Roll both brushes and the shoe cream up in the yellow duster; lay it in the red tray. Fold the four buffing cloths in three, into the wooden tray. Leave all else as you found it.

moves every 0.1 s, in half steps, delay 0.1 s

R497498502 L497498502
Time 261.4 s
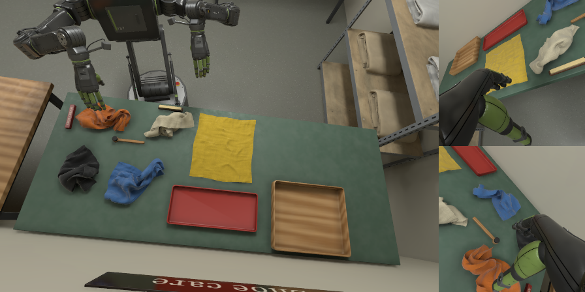C570 R396696373500600499517499401096t515488623i521606624m504606625r487607622l472604602e327682420 L493705423500600501483499599096t515512623i521394624m504394625r487393622l472396602e533694495

hold
R499500503501500497500
R501504504504500495500
R503508508507500493500
R506512508509500489500e491508501
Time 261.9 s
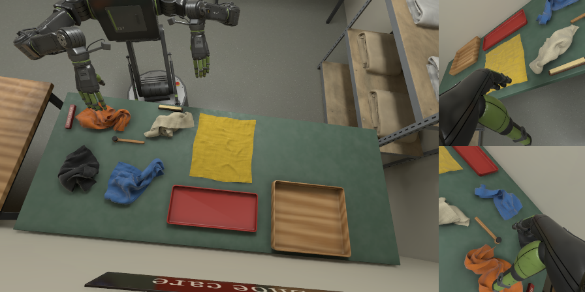C570 R397697374503600502517502401096t515488623i521606624m504606625r487607622l472604602e327683420 L493705423500600501483499599096t515512623i521394624m504394625r487393622l472396602e533694495

R508514512511498485500e491504501
R510516515515498483500e485510503
R513518518520500479500e487514502
R515518519522502475500e487516502
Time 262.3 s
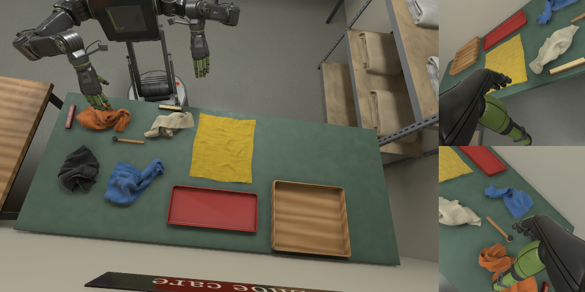C570 R401701378516598514518511402096t515488623i521606624m504606625r487607622l472604602e324685421 L493705423500600501483499599096t515512623i521394624m504394625r487393622l472396602e533694495

R516518520524502471500e481520504
R517516525527504469500e479522505 L498496501
R517512527530506467500e477522506
R518508529535506463500e476522507
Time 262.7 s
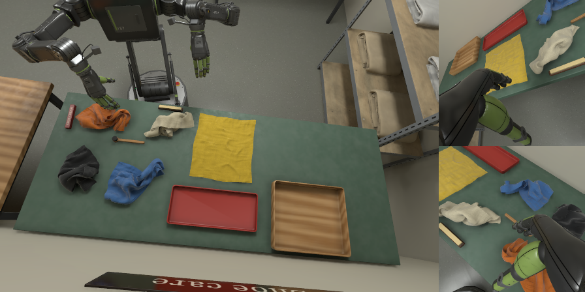C570 R406705383538586533520527406096t515488623i521606624m504606625r487607622l472604602e320689422 L493705423500600501483499599096t515512623i521394624m504394625r487393622l472396602e533694495

R517500527539508461500e477522509
R515496526543512460500e475524510 Le499504496
R514486524546516458500e475526510
R512476521549518454500e470524513
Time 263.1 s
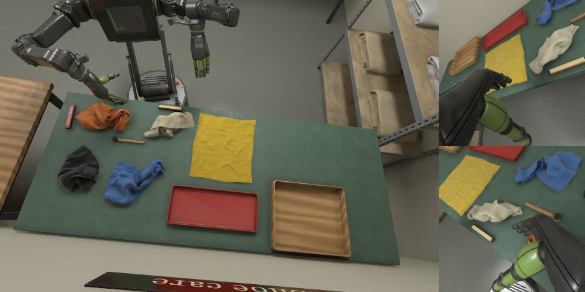C570 R411702390564556552524549416096t515488623i521606624m504606625r487607622l472604602e314694423 L493704423500600501483499599096t515512623i521394624m504394625r487393622l472396602e533695495

R505476514555520452500e469528514
R495464503559522452500e468526517
R488460494564526451500e468530520
R479454480566528452500e469524519
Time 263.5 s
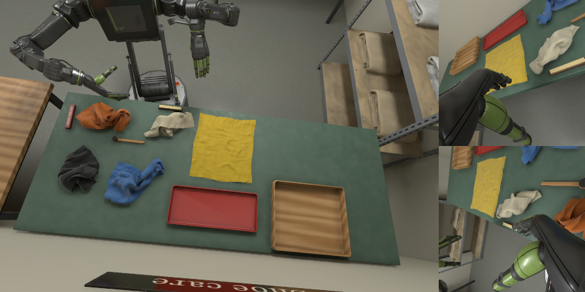C570 R412693391585503552534572440096t515488623i521606624m504606625r487607622l472604602e307700427 L493705423500600501483499599096t515512623i521394624m504394625r487393622l472396602e533694495

R470456467569530452500e467524523 Le501500502
R458458454574532452500e470528523
R443460442577534449500e466524528
R429478430581534449500e464524532
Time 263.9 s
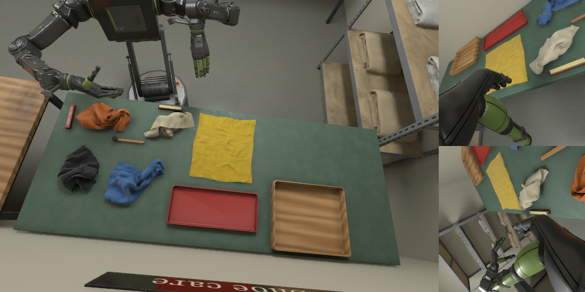C570 R403682379585450517553581473096t515488623i521606624m504606625r487607622l472604602e300705433 L493705423500600501483499599096t515512623i521394624m504394625r487393622l472396602e533694496

R417488419583536448500e466518531
R409494414587534447500e468516532
R413486419591528442500e477510523
R419474425592520436500e486502515
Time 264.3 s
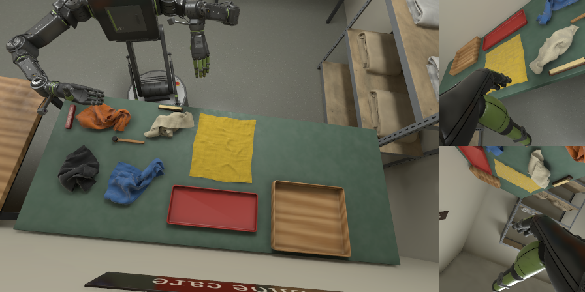C570 R383678358555429456580559506096t515488623i521606624m504606625r487607622l472604602e293708439 L493705423500600501483499599096t515512623i521394624m504394625r487393622l472396602e533694496

R426472432593512431500e491496508
R428478438594508425500e493492505
R432490445593504423500
R437502454590502423500
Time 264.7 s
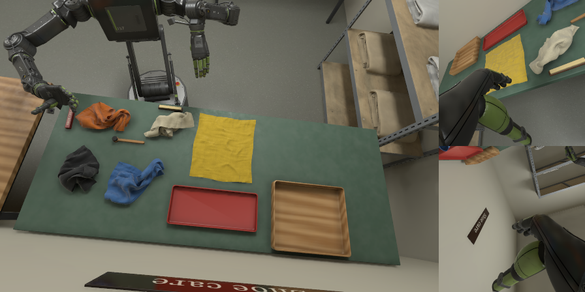C570 R366676341519460410597496523096t515488623i521606624m504606625r487607622l472604602e291707441 L493705423500600501483499599096t515512623i521394624m504394625r487393622l472396602e533694496

R443510464589498421500
R453520474587496418500
R460522481587496415500
R472520491584492418500
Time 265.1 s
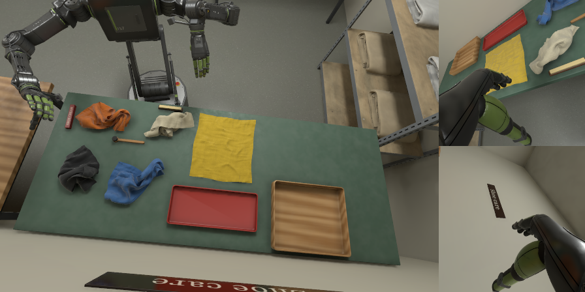C570 R355683334516518403573431499096t515488623i521606624m504606625r487607622l472604602e290706442 L493705423500600501483499599096t515512623i521394624m504394625r487393622l472396602e533694496

R486506497581492417500e497486502
R499490503579492421500e505492494
R504496502574494439500e511490488
R494526502560496481500
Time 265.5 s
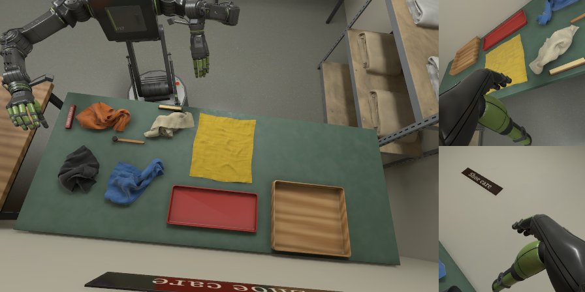C570 R355685334543555429529417452096t515488623i521606624m504606625r487607622l472604602e290703441 L493704423500600501483499599096t515512623i521394624m504394625r487393622l472396602e533694496

R482562505542496522500e507496493
R473574514533492540500e507502493
R470578523529486546500e507506493
R471568532527480542500
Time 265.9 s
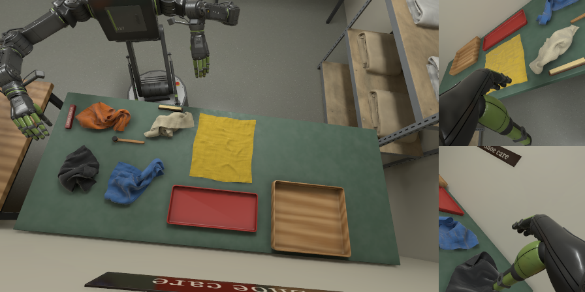C570 R349701337530582450549442435096t515488623i521606624m504606625r487607622l472604602e292702439 L493705423500600501483499599096t515512623i521394624m504394625r487393622l472396602e533694496

R474562540526476538500
R477552545524472535500
R478546549522468531500e507504493
R481538550520466525500
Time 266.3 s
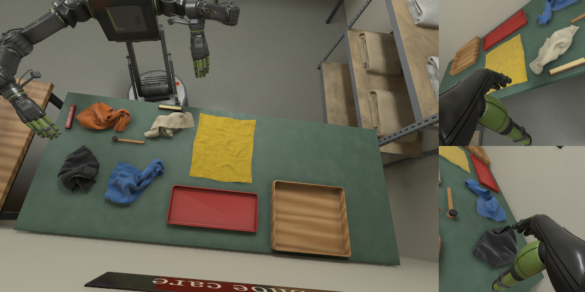C570 R343715347514595471574471440096t515488623i521606624m504606625r487607622l472604602e292702439 L493704423500600501483499599096t515512623i521394624m504394625r487393622l472396602e533694496

R481532550519466521500
R484524550518466519500
R484518550516466516500
R484514547514466513500
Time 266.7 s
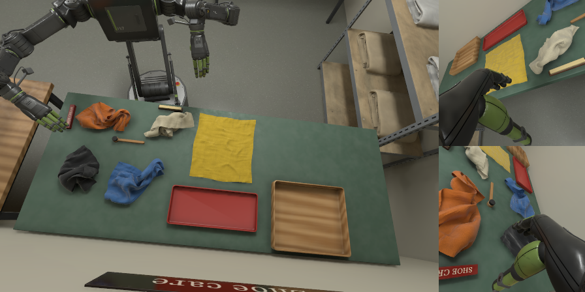C570 R339721358505599486591490459096t515488623i521606624m504606625r487607622l472604602e293702438 L493705423500600501483499599096t515512623i521394624m504394625r487393622l472396602e533694496

R485510542513468508500
R488506540512470506500
R489502537511474505500e507506495
R488500532508476504500
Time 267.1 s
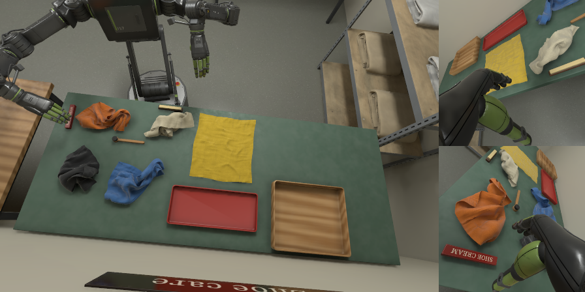C570 R336723367501600495598498481096t515488623i521606624m504606625r487607622l472604602e294702438 L493705423500600501483499599096t515512623i521394624m504394625r487393622l472396602e533694496

R489502530507478503500
R490500524506482501500
R492498520504486499500
R496498515503488501500
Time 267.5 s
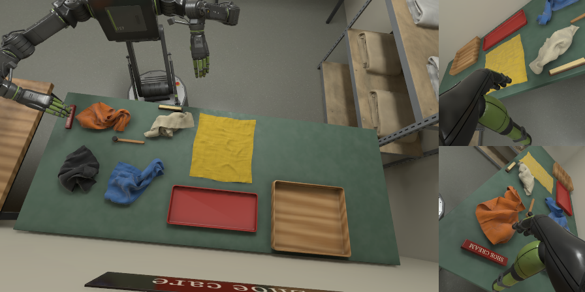C570 R334724373500600499600499495096t515488623i521606624m504606625r487607622l472604602e294703437 L493705423500600501483499599096t515512623i521394624m504394625r487393622l472396602e533694496

R497498509503492501500
R499498506
hold
R499498503500500500500
hold
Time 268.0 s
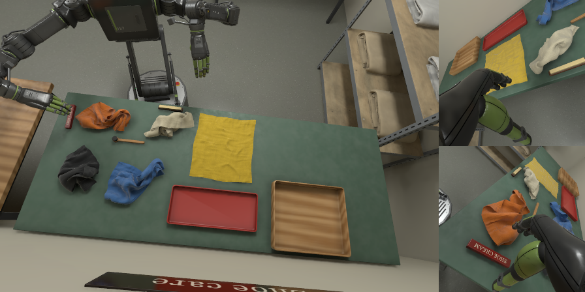C570 R333724374500600500600500499096t515488623i521606624m504606625r487607622l472604602e294703437 L493705423500600501483499599096t515512623i521394624m504394625r487393622l472396602e533694496

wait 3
R499496503
hold
hold
R499498503t500501500i500499500m500499500r500499500l500499500 L498500501t500499500i500501500m500501500r500501500l500501500
R499502503t500512501i500488501m500488500r500488500l500491505 L487510492500502500500t500489501i500512501m500512500r500512500l500509505
R499506503t500511501i500487501 L474520479500506500500i500513501l500508504
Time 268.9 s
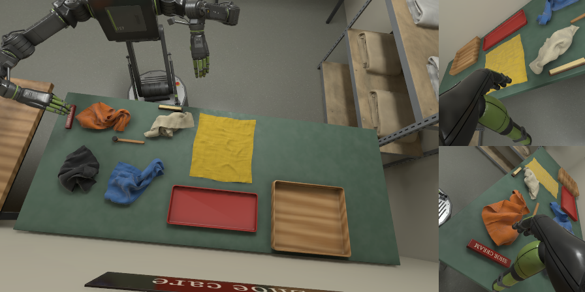C570 R333724374500600500600500499096t515489623i521604625m504606625r487606622l472603603e294703437 L492705422500600501483499599096t515511623i521396625m504394625r487394622l472397603e533694495

R499510503t500515501i500487501m500488500r500489500 L464530469500508500500t500485501i500513501m500512500r500512500
R501514502t500513500i500488500m500488500r500488500l501490504 L455538460500510500500t500487500i500512500m500512500r500512500l501510504
R501516502t500513500i500488500m500488500r500488500l501489502 L448542456500510500500t500487500i500511500m500512500r500512500l500513502
R499516503t500512500i500490500m500488500r500488500l500488502 L445546453498512501500t500488500i500510500m500512500r500512500l500513501
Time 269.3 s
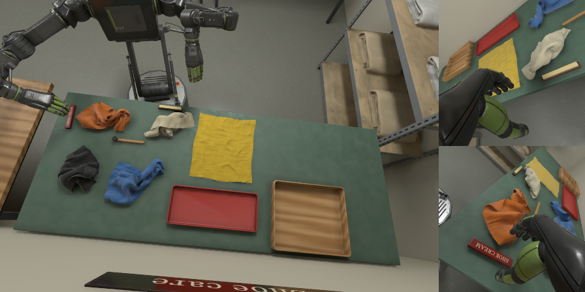C570 R333727374500600500600500499066t515507624i521586626m504589625r488589622l472591608e293704438 L484713414500600502490498599066t515494624i521414626m504411625r488411622l473409609e530697485

R499518503t500501500i500501500m500499500r500494500l500494500 L444548451498512501500t500499500i500499500m500501500r500506500l500505500
R499518503t500511499i500496499m500498499r500495500l500496500 L443546452498512501500t500489499i500505499m500502499r500505500l500502499
R501516502t500502500i500495500m500495500r500496500l500497500 L444544454500512500500t500498500i500505500m500505500r500504500l500502500
R501514502t500503500i500495500m500495500r500496500l500497500 L449542458500510500500t500497500i500505500m500505500
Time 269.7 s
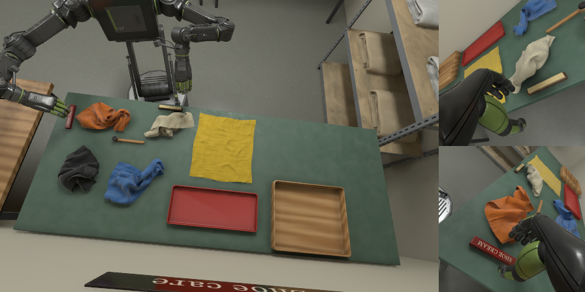C570 R333731374500600500600500499050t515516624i521580625m504583625r488580622l473581609e293706439 L471724403500600501499499600050t515484624i521420625m504418625r488420622l473419609e524703473

R501512502t500499500i500497500m500496500 L455538460497510499500t500500501i500502500m500504500
R501510504t500510499i500495500 L462534466497508499500t501489498i500506499r500501500
R501510504t501522496i500489498m500496499 L466528472498506501500t502476495i500512498m500505499
R501508502t500504500i500498500m500498500 L471522476498506501500t500501500i500499500m500501500
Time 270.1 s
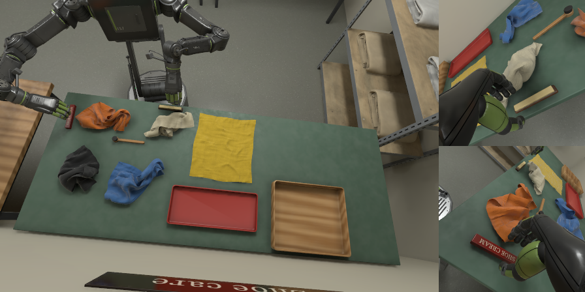C570 R333735374500600500600500499039t515521624i521574625m504577625r488577622l472579609e292707440 L461732394500600501506499600038t516478624i521426625m504423625r488423622l473421609e518707465

R501506502t500492501i500504500 L479518480500506500500i500495501
Rm500501501 L484514487500504500500i500493501
R502500503 L491506494
hold
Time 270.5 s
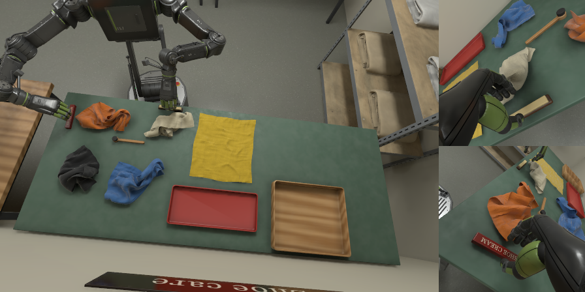C570 R333736374500600500600500499041t515519624i521575625m504576625r488577622l472579609e292708440 L456736390500600501510499599042t515481624i521424625m504424625r488423622l473421609e515709462

L502498503
hold
hold
hold
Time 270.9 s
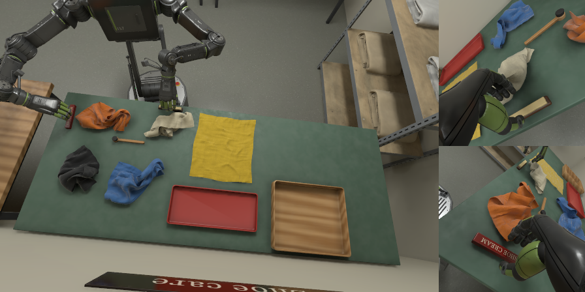C570 R333736374500600500600500499043t515518624i521576625m504576626r488577622l472579609e292708440 L456737390500600501510499600043t515482624i521424625m504424625r488423622l473421609e515709462

L502496503
hold
L504496502
hold
hold
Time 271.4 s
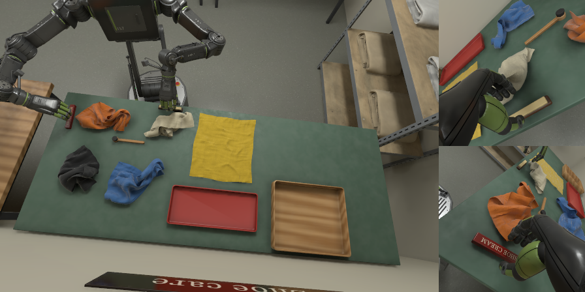C570 R333736374500600500600500499043t515518624i521576625m504576626r488577622l472579609e292708440 L457736390500600501510499600043t515482624i521424625m504424625r488423622l473421609e515708462

hold
R506512505t500504500i500499500m500499500r500496500l500496500 L501512504t500496500i500501500r500502500l500502500
R513528508t501512498i500495499m500497499 L502528503t500492499i500503500m500501500
R512536506t500505500i500499500m500499500 L502536503t500497500i500501500m500500501r500502500
R508536504t501511498i500494499m500496499 L502538503t500502500i500501500m500502500
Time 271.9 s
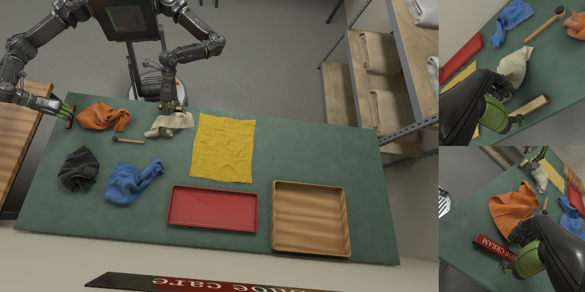C570 R335741375500600500600500499034t516525624i521573625m504575625r488573622l472576609e292710441 L457740390500600501510499600037t515477624i521426625m504424625r488425622l473423609e516711463

R503532505t500499500i500500501m500499500 L501534502
R502528503t499495501m500498500 L499530503
R501520502 L499522503
R501514502 L501516502
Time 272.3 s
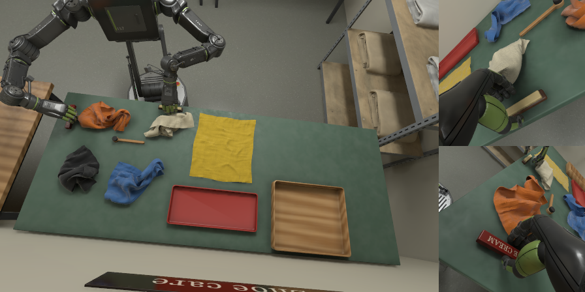C570 R335748375500600500600500499033t515524624i521573625m504573625r488573622l472575609e292713442 L457748391500600501510499600040t515480624i521426625m504426625r488425622l473423609e516714464

R499508503
R499508503
Rt500497500
hold
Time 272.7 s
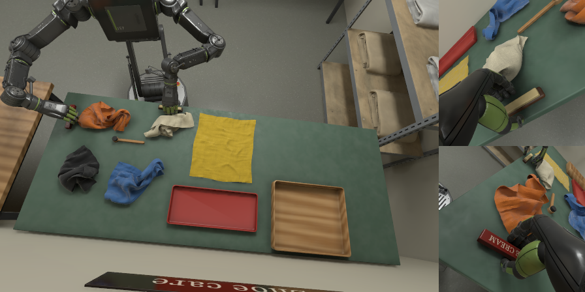C570 R336748375501600500600499499035t515522624i521572625m504572625r488573622l472575609e292713442 L457750390500600501510499600040t515480624i521426625m504426625r488425622l473423609e516715465

hold
Rt500497500
L498498501
Rt500497501
Rt500497501m500501501
hold
Rt500496501
Ri500502500
R498506501t500503500i500495500m500495500r500495500l500496500 Lt500495500i500505500m500504500r500505500l500504500
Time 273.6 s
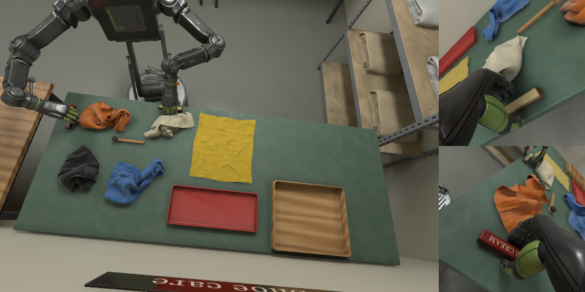C570 R336748375500600500600499499035t515522624i521572625m504572625r488573622l472575609e292713442 L457750390500600501510499600040t515480624i521426625m504426625r488425622l473423609e516715464

R498500501t500504500
R497498502t500505500m500495500r500495500l500496500 Lm500504500r500505500l500504500
R499498503t500505500i500495500m500495500r500495500l500495500 Lt500496500i500505500m500504500r500505500l500505500
Rt500505500i500495500m500495500r500495500l500495500 Lt500496500m500504500r500505500l500505500
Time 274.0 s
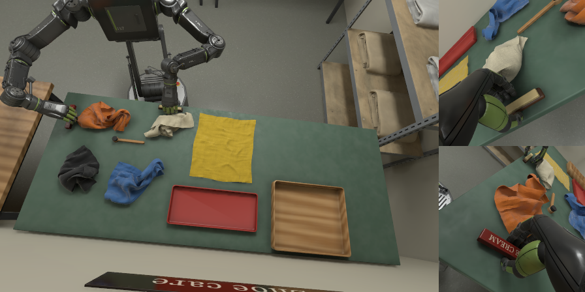C570 R335748375500600500600500499026t515525625i521567625m504566625r488567622l472570609e292713442 L457750390500600501510499600030t515476624i521431625m504430625r488431622l472428609e516715464

Rt500505500i500495500m500495500r500495500l500495500 Lt500496500i500505500m500504500r500505500l500505500
Rt500505500i500495500m500495500r500494500l500494500 Lt500496500i500505500m500504500r500505500l500505500
Rt500501500i500495500m500497500r500494500l500494500 Lt500496500i500505500m500504500r500505500l500505500
Rt500503499i500499499m500499499r500494500l500493500 Lt500496500i500505500m500504500r500505500l500505500
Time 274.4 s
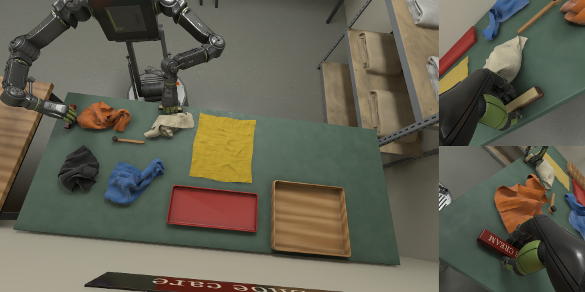C570 R335748375500600500600500499019t515527625i521562626m504562626r488561622l472563609e292713442 L457750390500600501510499600020t515471625i521437626m504435625r488438622l472435609e516715465

Rt500510498i500495499m500497499r500498499l500494500 Lt500501500i500500499m500504500r500505500l500506500
Rt501516496i500493498m500496499r500497499 Li500499499m500505500r500506500l500506500
Rt501519495i500491498m500495499r500496499 Li500499500m500505500r500500499l500506500
Rr500497499 Lt500494499i500501500m500499500r500501499l500501500
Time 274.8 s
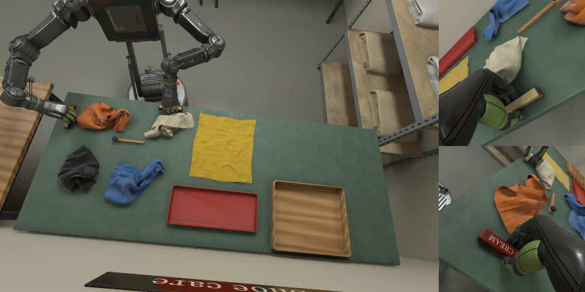C570 R335748375500600500600500499017t516528625i521561626m504560626r487559622l472557609e292713442 L457749390500600501510499600020t515474625i521437625m504440626r488443622l472442609e516715465

Rr501497499 Lt500488497i500504499m500499499
Rr501496499l500499500 Lt500488497m500500499
Ri499491497m500495498r501497499 Li500505499m500503499
Lt500493499i500504499
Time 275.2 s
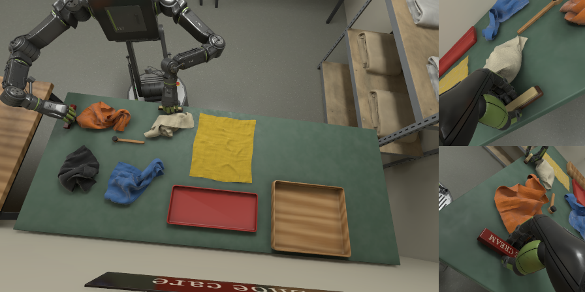C570 R335748375500600500600500499017t516528625i521560626m504560625r488559622l472556609e292713442 L457749390500600501510499600017t516470624i521438625m504438625r487442621l472441609e516715465

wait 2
R501482502 L499480503e502484496
R501464502 L499460503
R501448502500504500500 L501444502t500494498i500504499l500501500
R504444502500508500500e496474501 L501440502t500493498i499505499m500502499
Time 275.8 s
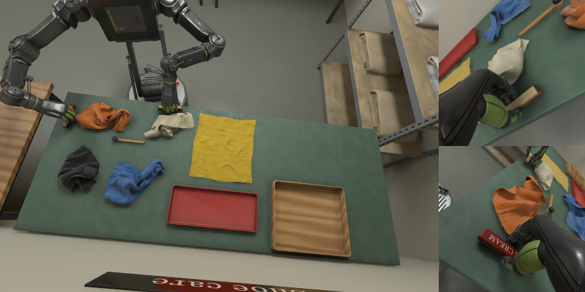C570 R335744375500600500600500498017t516529625i521560626m504560625r488559622l472556609e292711441 L457744390500600501510499600013t516468624i521439625m504440625r487442621l472441609e516711463

R511452505500518500500e491476504 L502450503500496500500t500492498i499506499
R519460506500526500500e490488507 L501464504500494500500t500491497m500503499
R529470507498530501500 L501472502500494500500t500490497i500507498r500502499
R537474508498532501500 L501478502500494500500t500488497i500508498l501501500
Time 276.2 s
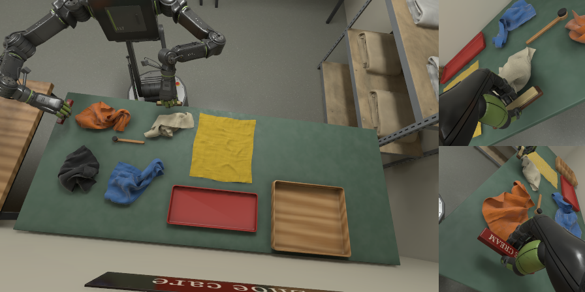C570 R338734376500600500599500483017t516529625i521560626m504560625r488559622l472556609e289707443 L457734391500600501507499600012t515467624i520439625m504440625r487442621l472442609e515707461

R546476510500532500500 L502480503500494500500t500488496i500508497m500503499
R546478510500530500500 L502484503500494500500t500487496
R546484510500530500500 L502488503500494500500
R544488511500532500500 L501490504500494500500
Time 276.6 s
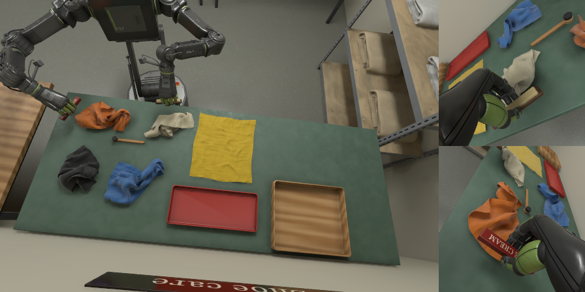C570 R348730377500600500592500460017t516529625i521560626m504560625r488559622l472556609e288707444 L457731391500600501502499600012t515467624i521440625m504441625r487442621l473443609e514705460

R542492512500532500500 L499490503498494501500
R540492512500532500500 L499492503498494501500
R537494511500532500500 L501492504500494500500
R537494511498532501500 L502492503500494500500
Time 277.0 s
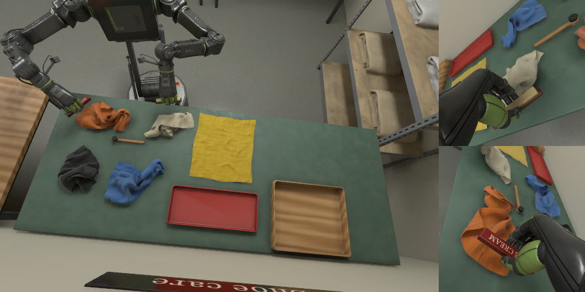C570 R357728379500600500580500439017t516529625i521560626m504560625r488559622l472556609e288706443 L457729391500600501497499600012t515467624i521440625m504441625r487442621l473443609e514704460

R537496511498530501500 L502494503500494500500
R537496511500530500500 L502494503500494500500
R537494511500532500500 L501494504500494500500
R537494511500532500500e520494479 L501494504500494500500
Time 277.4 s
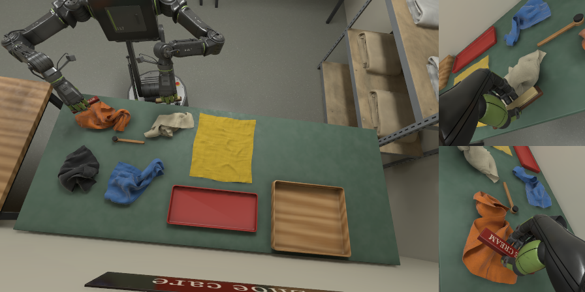C570 R364728381500600500563500422017t516529625i521560626m504560625r488559622l472556609e291706440 L457728391500600501493499600012t515467624i521440625m504441625r487442621l473443609e513704459

R536496514500532500500e523492477 L501496504500494500500
R536496514500532500500e526494475 L501496504500494500500
R535496512500530500500 L501496504500494500500
R532496512500528500500
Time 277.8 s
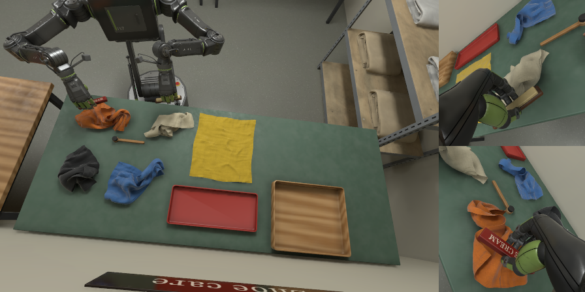C570 R372728384500600500542500409017t516529625i521560626m504560625r488559622l472556609e297704435 L457728392500600501488499599012t515467624i521440625m504441625r487442621l473443609e513703459

R530498511498524501500 L501496504500496500500
R526498509499522503500 L501496504500496500500
R521498510501518502500 L501496504499496498500
R518496509500516500500
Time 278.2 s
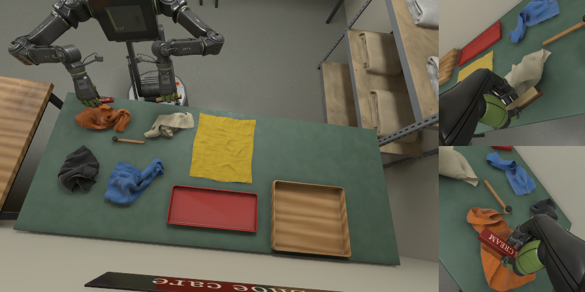C570 R379728386500600500525500403017t516529625i521560626m504560625r488559622l472556609e303704430 L457727392500600501485499599012t515467624i521440625m504441625r487442621l473443609e513703458

R515496507500512500500 L499498503500498500500
R512498506500510500500
L499498503500498500500i500509498m500504499
hold
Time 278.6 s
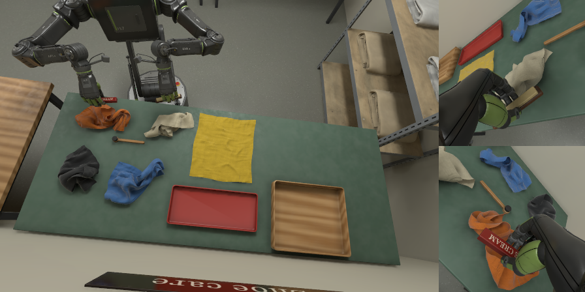C570 R382727387500600500516500401017t516529625i521560626m504560625r488559622l472556609e307704428 L457727392500600501484499599012t515467624i521440625m504441625r487442621l473443609e513703458

hold
hold
hold
B501503499
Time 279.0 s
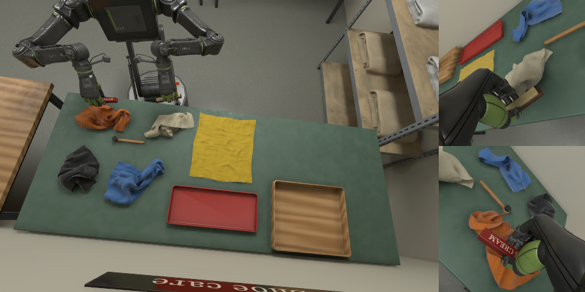C570 R382727387500600500516500401017t516529625i521560626m504560625r488559622l472556609e307704428 L457727392500600501483499599011t515467624i521440626m504441625r487442621l473443609e513703458

B503510497
L503498501 B506517496
B508524494
B510530492
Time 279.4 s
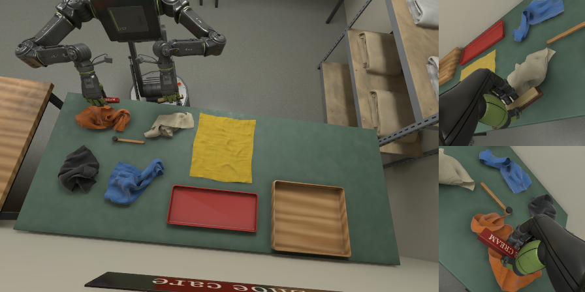C570 R387728386500600500515500401017t516529625i521560626m504560625r488559622l472556609e313704428 L462727390501600501484499599011t515467624i521440626m504441625r487442621l473443609e519703456

B512536490
B514541489
B515546488
B517551487
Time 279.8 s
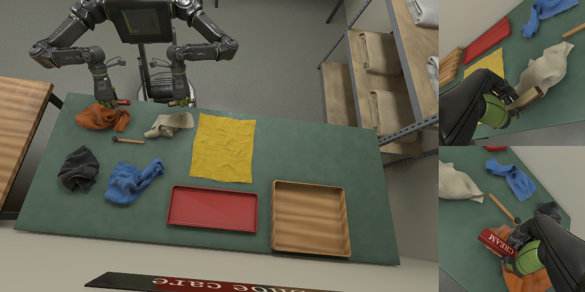C570 R401728383500600500512500401017t516529625i521560626m504560625r488559622l472556609e329704428 L477727385500600501488499599011t515467624i521440626m504441625r487442621l473443609e535703449

B519555485
B520558484
B521561484
B522564483
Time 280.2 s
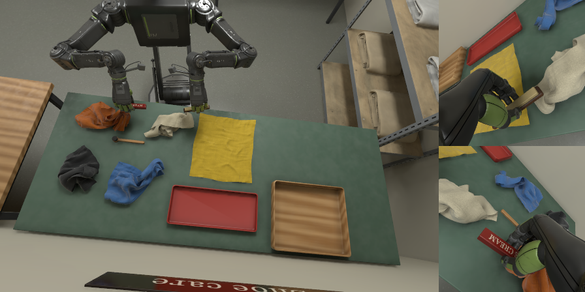C570 R422728379500600500507500400017t516529625i521560626m504560625r488559622l472556609e351704426 L497727377500600501492499600011t515467624i521440626m504441625r487442621l473443609e559703437

Lt500488496i499509496m501504498 B522566482
B522567482
B523566483
B523566483
